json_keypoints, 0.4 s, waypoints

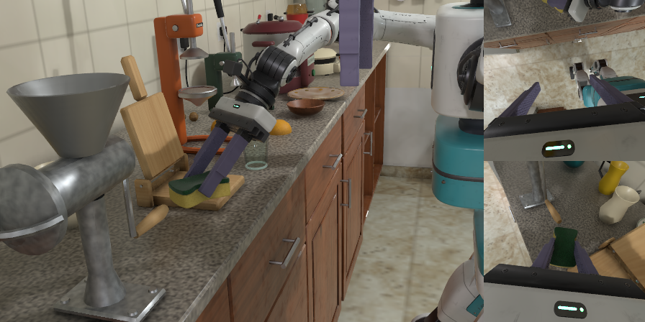R 522 275 76, 41 58 -71, 82 -57 0, 47. L 247 279 281, 0 0 -100, 0 -100 0, 128. Camera 131 1068 416, 34 -88 -32, -94 -34 -6
{"right": {"points": [472.6, 205.8, 161.0, 494.0, 294.4, 76.0, 549.1, 255.9, 76.4]}, "left": {"points": [246.7, 279.3, 400.9, 246.7, 205.2, 280.9, 246.6, 353.2, 280.9]}}

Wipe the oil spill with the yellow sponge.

{"right": {"points": [454.9, 216.7, 125.7, 450.6, 307.6, 40.8, 513.3, 286.5, 40.8]}, "left": {"points": [246.6, 279.3, 401.0, 246.7, 205.3, 281.0, 246.6, 353.3, 281.0]}}
